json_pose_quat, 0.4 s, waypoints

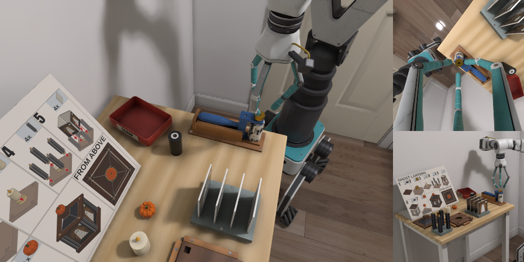R 476 2 139, -1 0 -100, 54 -84 0, 36, tips 0 -25 199, 21 12 199, -21 12 199. Base. Camera 934 174 598, -49 -41 -77, -64 77 0
{"arm": {"position": [0.476, 0.002, 0.139], "rotation": [0.002, -0.959, -0.283, 0.003], "gripper": 0.036, "thumb": [0.000, -0.025, 0.199], "index": [0.021, 0.012, 0.199], "middle": [-0.021, 0.012, 0.199]}, "base": [0.000, 0.000, 0.000]}

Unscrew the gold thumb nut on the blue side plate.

{"arm": {"position": [0.476, 0.001, 0.134], "rotation": [0.002, -0.960, -0.281, 0.002], "gripper": 0.039, "thumb": [0.000, -0.026, 0.199], "index": [0.023, 0.013, 0.199], "middle": [-0.023, 0.013, 0.199]}, "base": [0.000, 0.000, -0.001]}
